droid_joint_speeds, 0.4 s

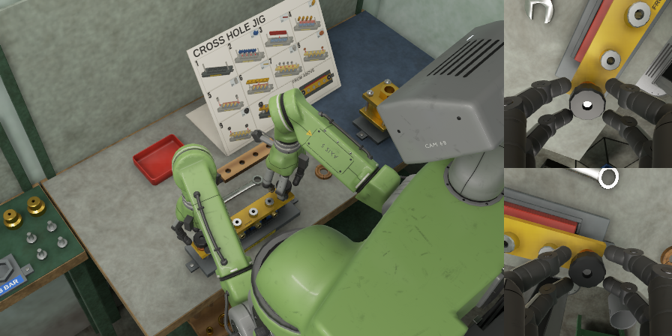R joints -12 -26 86 47 129 136 -147, 465 -120 96, 0 0 -100, 30 -95 0, 32, tips 19 -23 147, 18 24 147, -18 24 147, -18 -24 147. L joints -12 -12 53 77 104 165 143, 464 117 96, 0 0 -100, -89 -45 0, 33, tips 19 24 146, 18 -25 146, -18 -24 146, -18 24 146. Torso joints 775. Base. Camera -117 445 1210, 47 -38 -79, -62 -79 1

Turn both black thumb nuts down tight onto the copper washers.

[0.00, 0.00, 0.00, 0.00, 0.00, 0.00, -0.01, 0.85, 0.000, 0.015, 0.000, 0.000, -0.023, 0.002, 0.000, -0.019, 0.002, 0.000, 0.021, 0.002, 0.00, 0.00, -0.01, 0.00, 0.01, -0.01, 0.01, 0.82, 0.000, -0.016, 0.000, 0.000, 0.019, 0.000, 0.000, 0.020, 0.000, 0.000, -0.021, 0.000, 0.000, 0.000, 0.000, 0.000]
